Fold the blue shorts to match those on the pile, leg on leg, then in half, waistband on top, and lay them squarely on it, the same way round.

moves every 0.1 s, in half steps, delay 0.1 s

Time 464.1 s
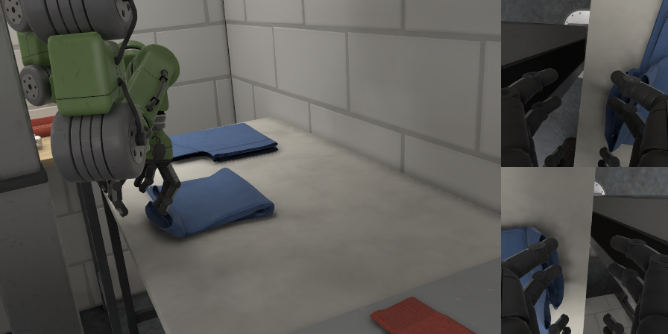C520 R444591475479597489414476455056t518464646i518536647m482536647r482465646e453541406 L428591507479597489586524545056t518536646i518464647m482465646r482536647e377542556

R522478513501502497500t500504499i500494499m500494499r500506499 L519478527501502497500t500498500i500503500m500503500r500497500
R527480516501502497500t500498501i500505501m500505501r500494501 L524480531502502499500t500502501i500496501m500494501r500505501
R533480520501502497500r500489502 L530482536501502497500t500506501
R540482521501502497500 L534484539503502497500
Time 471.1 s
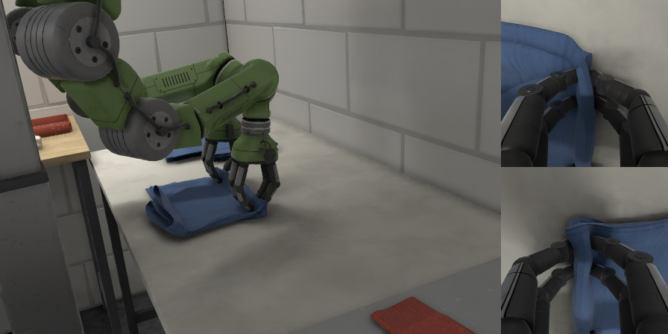C520 R495607504487599495409486461005t518489646i518510646m482509646r482489646e456548447 L476607549487599495591514539002t518508647i518490647m482488647r482511646e410547534

Ri500460471r500542471 Lt500468479i500543468m500541471r500461472
Rt500527483i500461472m500460471 Lr500464475
Lm500539473
hold
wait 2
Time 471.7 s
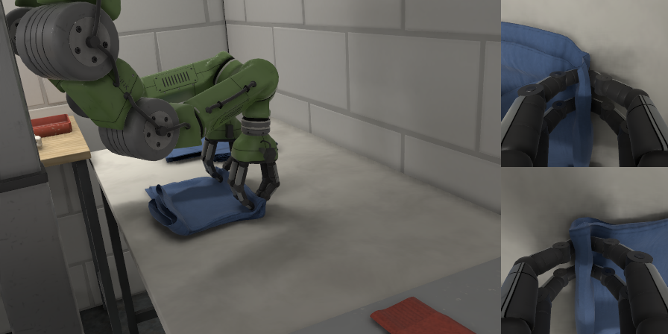C520 R495607504487599495409486461003t518490645i518509645m482509646r482489646e456548447 L476607549487599495591514539001t518507647i518490647m482489645r482508644e410547534

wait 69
L498502501
R499492498e497490497 L498492501e497488499
R499476498e497472497 L498476501e497472499
R499460498e497458497 L500460500e498458501
R499456498r500540472e499456498 L500456500e500454500
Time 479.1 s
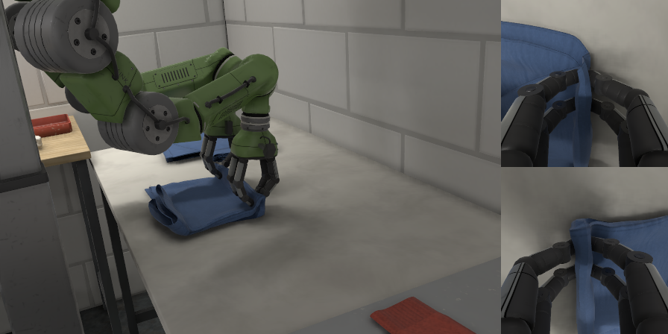C520 R495603504487599494409486461003t518491645i518509645m482509646r482490646e455543447 L476603549487599495591514539001t518507647i518490647m482489645r482508644e409543534

R499464498e499462498 L497464499e500462500
R499480498e499478498 L497480499e498478501
hold
hold
